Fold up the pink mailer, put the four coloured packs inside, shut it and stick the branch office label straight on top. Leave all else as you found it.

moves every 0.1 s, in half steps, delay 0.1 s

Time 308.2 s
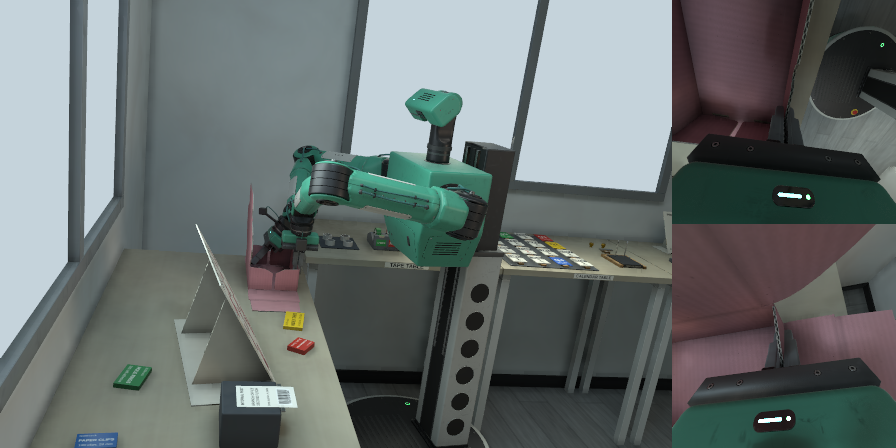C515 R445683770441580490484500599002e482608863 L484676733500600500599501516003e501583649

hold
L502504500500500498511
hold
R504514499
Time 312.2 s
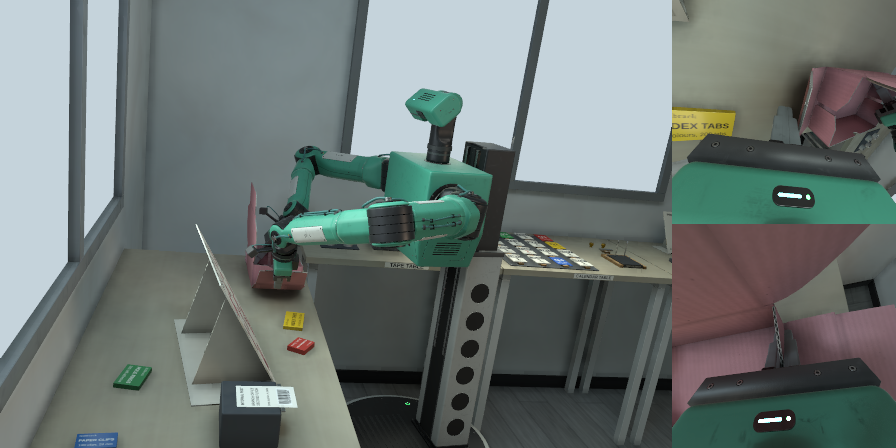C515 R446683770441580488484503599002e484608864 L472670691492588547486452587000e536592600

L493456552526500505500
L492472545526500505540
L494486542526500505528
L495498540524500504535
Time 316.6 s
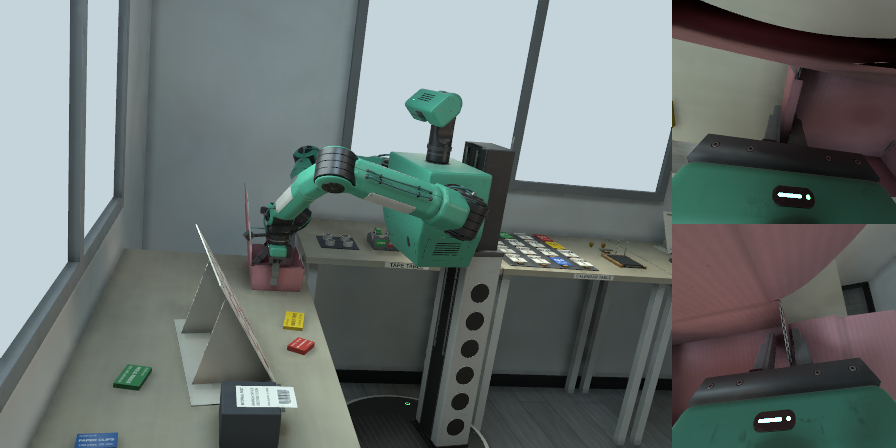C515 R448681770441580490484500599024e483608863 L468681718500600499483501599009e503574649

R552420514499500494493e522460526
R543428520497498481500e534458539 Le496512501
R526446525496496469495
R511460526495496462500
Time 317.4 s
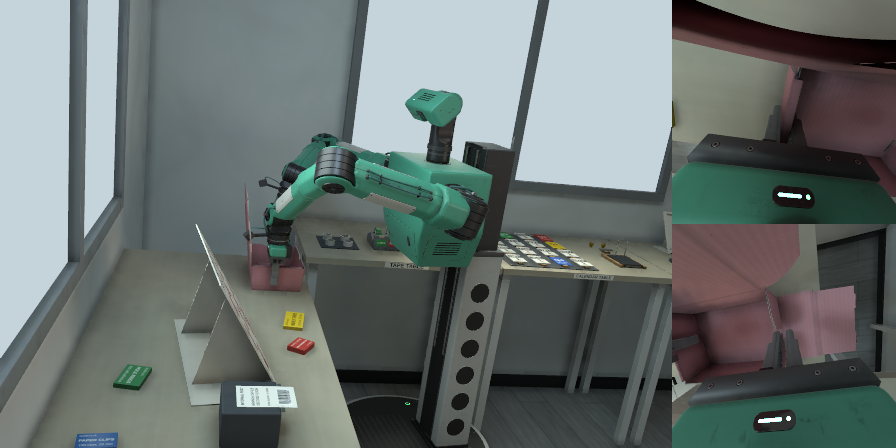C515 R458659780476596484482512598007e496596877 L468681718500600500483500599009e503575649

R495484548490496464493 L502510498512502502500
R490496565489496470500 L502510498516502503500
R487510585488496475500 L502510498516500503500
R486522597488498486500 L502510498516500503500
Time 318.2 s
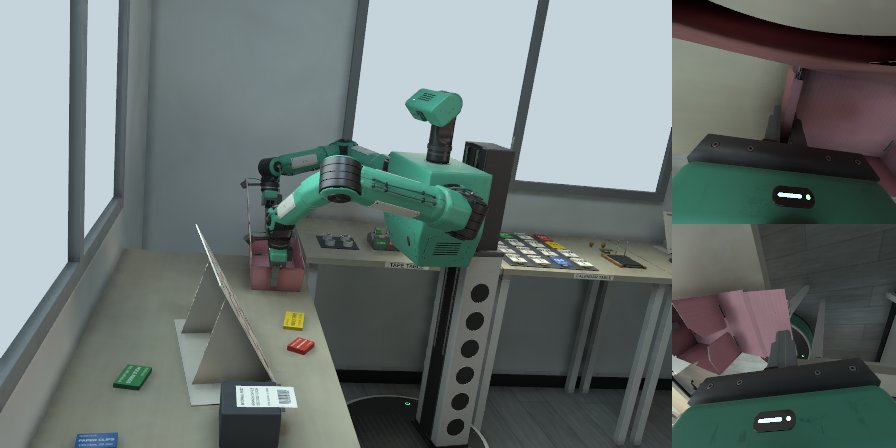C515 R452665813505594468485533593000e517601891 L468681717497599514484485598009e506578639

R500568500498500500500
R504572476
R506564469e466502486
R508520459496500499500 L502510502494500499500
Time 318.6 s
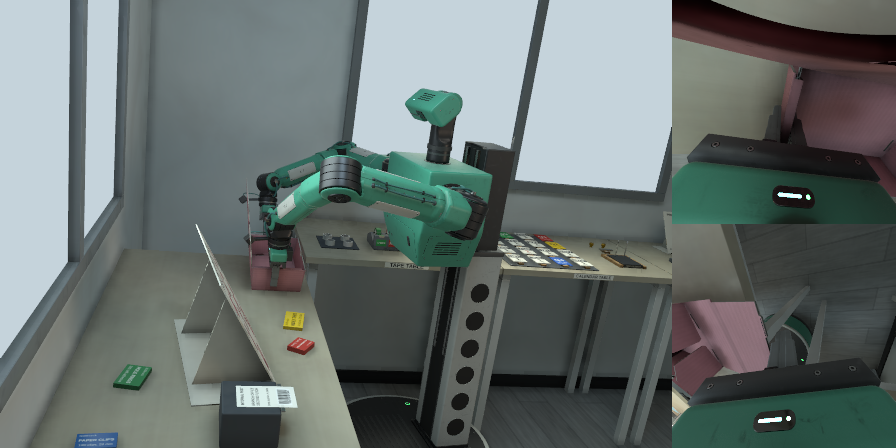C515 R452680813506594466485535593000e517603891 L468681717497599515484485598009e506578639

R509474451490500500500 L502510502488500498500
R510446447484500499500 L503510507486500497500
R509436449482502497500 L503510505486500497500
R510432447478500496500 L503512505488500498500
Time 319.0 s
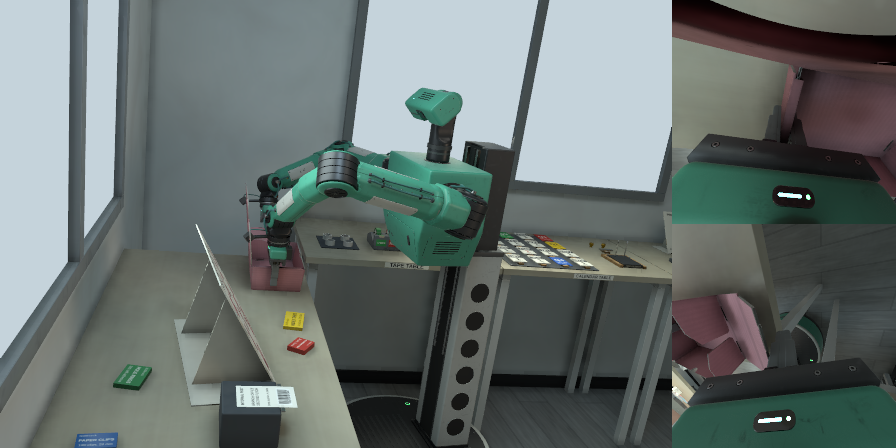C515 R453675803507591458485542589000e515603889 L468681717499600506484494598009e505576644

R510438445478500496518 L504512503490502498500e490500531
R508450447476500498500e492496499
R507460448474500497540e492496499
R509474453474500495528e492500499
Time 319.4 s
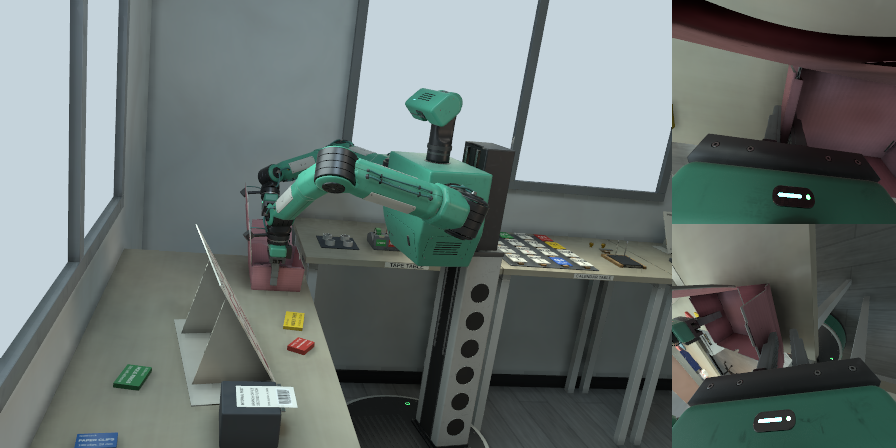C515 R455663792509582443487557581027e514602889 L468681718500600500484500599009e503574649

R510490457474500495535e491504496
R507504461476500496500
R508514457480500496511
R510516445484500499500
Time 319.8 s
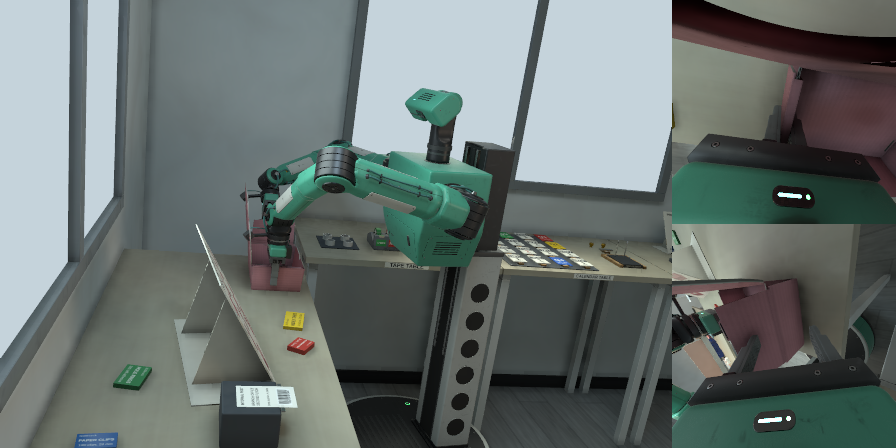C515 R457662783512570430489571570077e513602888 L468681718500600500484500599009e503574649

R512512433486500499491
R512510435492500499500
R510510445500500500495
R508512467516500503500
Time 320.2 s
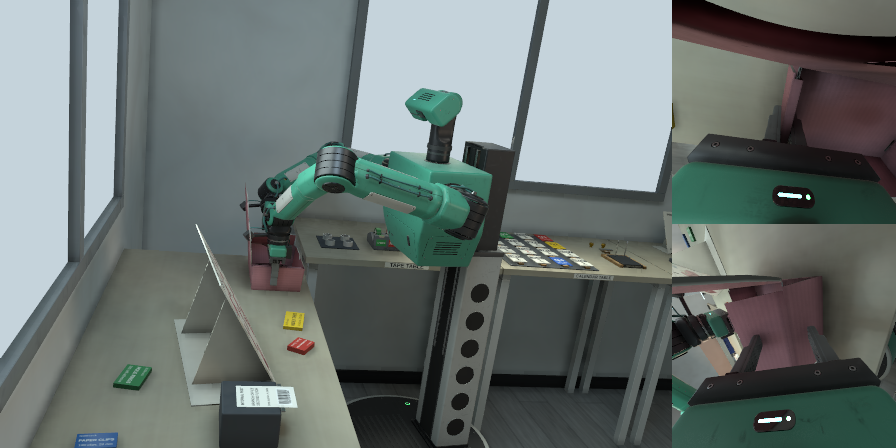C515 R458664770512564424490577563066e506604885 L468681718500600500484500599009e503574649

R505512483530500503500e462480475
R504510489536500504497e459472470 Le495512505
R504512491537500507494e456474463
R504512491537498507500e454476461
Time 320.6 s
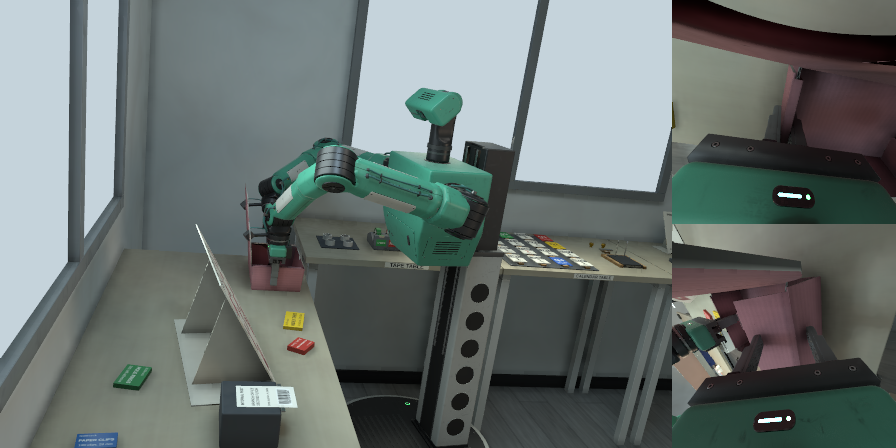C515 R459667768510580440488560579063e499601880 L468681718500600500484500599009e503574649

R502512490535498506494e454476461
R501514494535500506500e453476455
R503514494535500506492e454476453
R503518496536500504500e451478444
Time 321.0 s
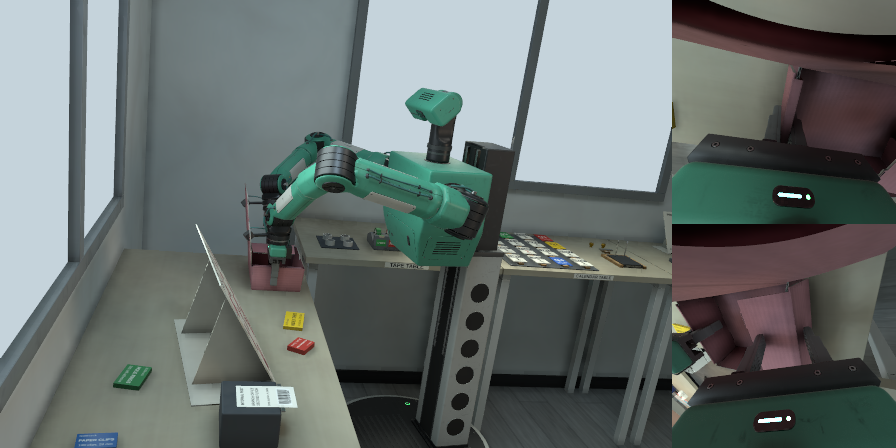C515 R459669767505593465485536592055e490595872 L468681718499600500484500599009e503574649

R502522498536500504487
R502530500538500505500
R502540498538498505486
R502556500528498503500
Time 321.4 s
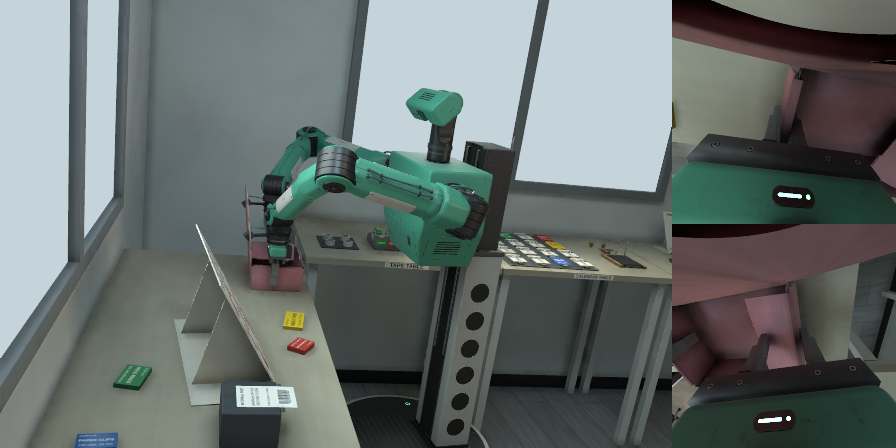C515 R459671769501600491485510598043e482590861 L468681718499600500484500599009e503574649

R503560496512500502490
R502536498
R503516496498500500490 L503510507502500498500
R502506500498500500490
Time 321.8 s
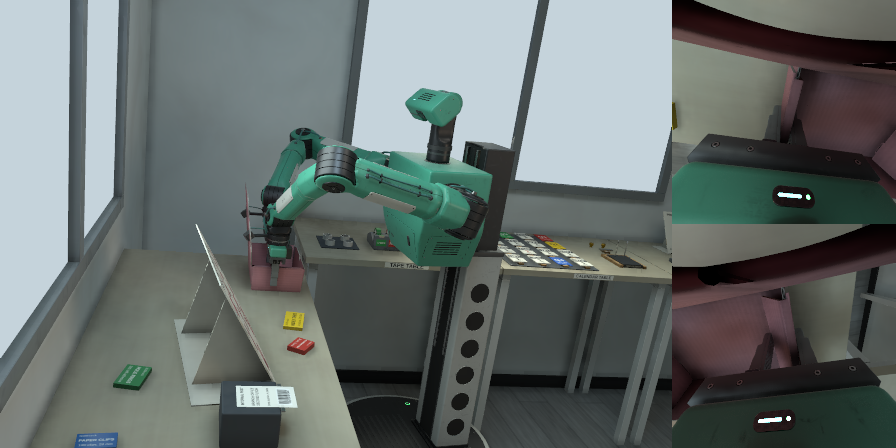C515 R459679770500600501484499599028e477591854 L468681717500600499484501599009e503574649

R502504500498500500490
R502502502500500500490
R502500500500500500490
R502500500500500500491
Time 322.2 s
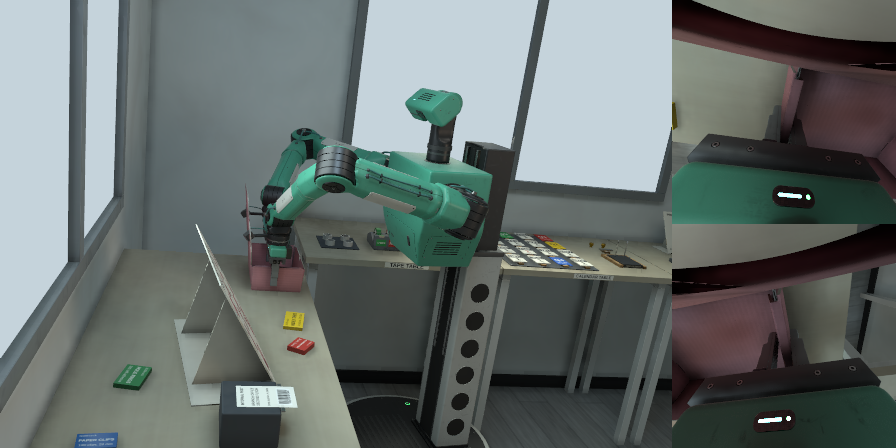C515 R458679772500600500484500599015e477591856 L468681717500600499484501599009e503574649

R502500498500500500493
R503500496500500500494
R501500492500500500495
R503506492
R503512492
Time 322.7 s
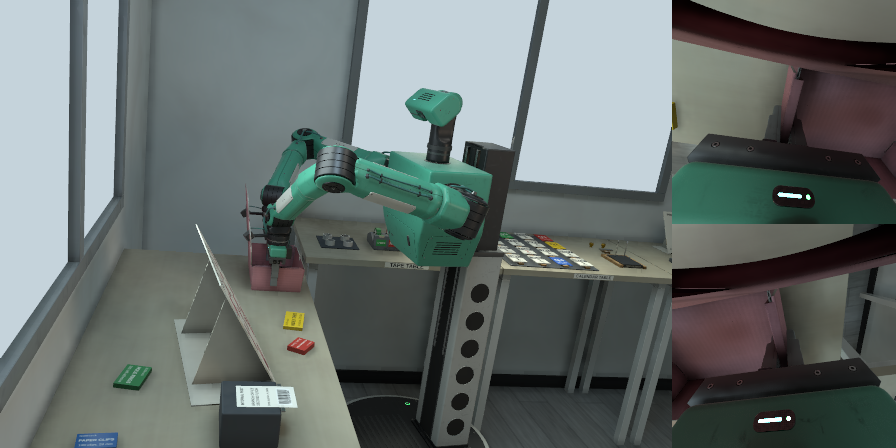C515 R458679772500600500484500599009e478591857 L468681717500600499484501599009e503574649

hold
hold
R503512494500500500510 L503510509502500498510
R503512494500500500503 L503510509502500498503
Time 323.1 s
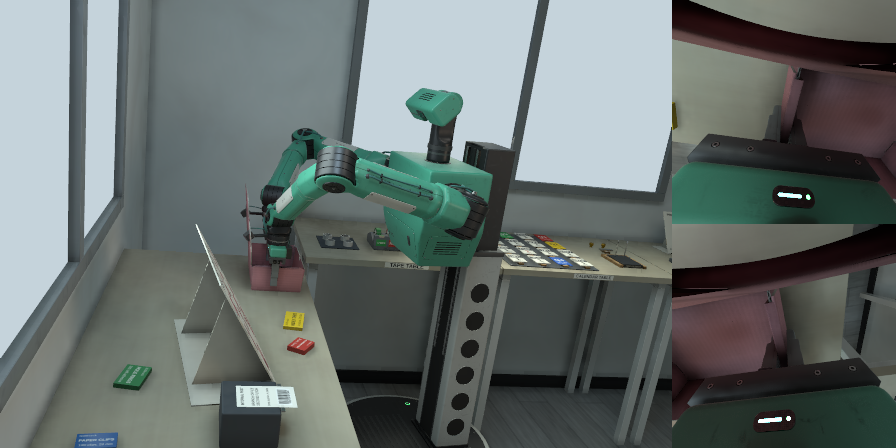C515 R458679772500600500484500599011e478591857 L468681717500600499484501599009e503574649

R496506497498500510500e499496496 L498506502501500508500
R491496496495500526500 L492494501498500524500
R489492496494500535500 L489490502496500536500e503472517
R485490495493500539500 L486490501495500540500e503486509
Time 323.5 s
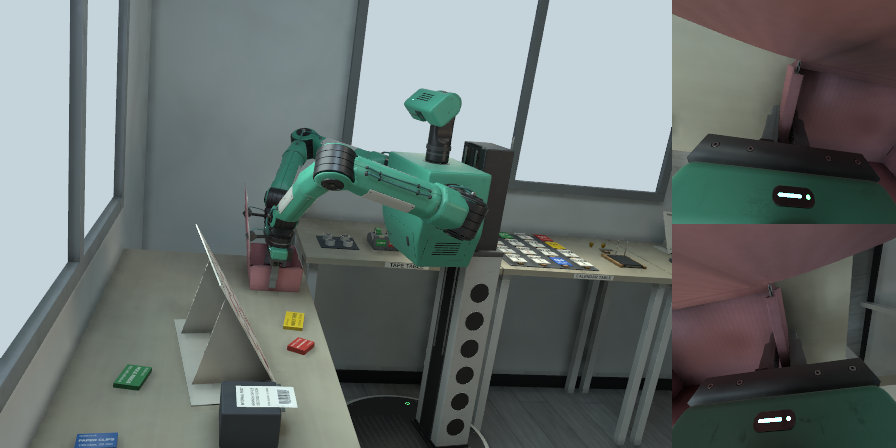C515 R457681772489599498484500599014e478591857 L466683717489599497484501599013e503573650

R483492493493500539500 L484492501495500540500e501492508
R483494493493500539500 L482494499495500540500e496510501
R483494495495500540500 L484494499495500540500e492522499
R482494497497500540500 L484496499493500539500
